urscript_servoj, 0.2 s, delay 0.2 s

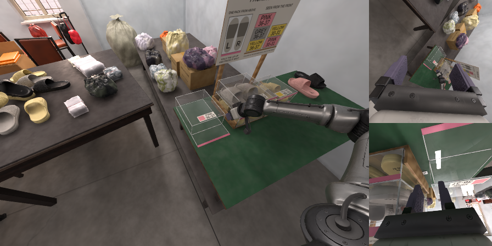R joints 44 91 -61 113 61 -51 47, 450 -531 126, 49 -11 -87, 22 98 -1, 34. L joints 129 38 -76 87 104 -91 86, 505 168 654, 55 -33 -76, 30 -77 56, 94. Torso joints 262. Base. Head -36 52. Camera 221 -44 661, 50 -36 -79, -59 -81 0
servoj([0.7633, 1.5810, -1.0650, 1.9773, 1.0611, -0.8971, 0.8186]) # right
rq_move(162) # right
servoj([2.2496, 0.6674, -1.3212, 1.5194, 1.8164, -1.5907, 1.5064]) # left
rq_move(0) # left
set_torso([0.262])
set_base([0.000, 0.000, 0.0000])
set_head([-0.6281, 0.9061])

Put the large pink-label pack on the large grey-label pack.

servoj([0.7569, 1.5650, -1.0690, 1.9599, 1.0498, -0.8910, 0.8177]) # right
set_base([0.000, 0.000, -0.0001])
set_head([-0.6276, 0.9090])
